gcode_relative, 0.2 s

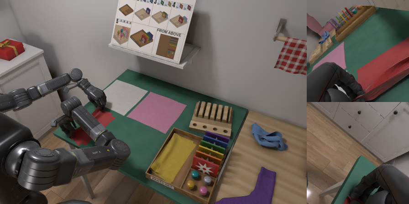R 333 80 27, 0 -21 -98, -1 98 -21, 0, tips 16 42 122, 21 56 125, 4 58 125, -12 52 122, -27 55 109. L 554 83 25, 0 -20 -98, -1 98 -20, 0, tips 15 -43 122, 21 -56 126, 4 -56 124, -12 -50 122, -28 -53 109. Base. Camera -120 -715 956, 63 40 -67, 52 -86 -3

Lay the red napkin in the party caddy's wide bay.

T2 G91 G1 X0.1 Y1.3 Z0.4 A0.9 B-0.1 C0.0 S3.2
T2 M100 (thumb) -1.5 14.0 3.1
T2 M100 (index) 0.4 -9.8 1.9
T2 M100 (middle) 0.1 -6.0 1.1
T2 M100 (ring) 0.0 -7.8 0.0
T2 M100 (little) 0.0 -7.7 0.0
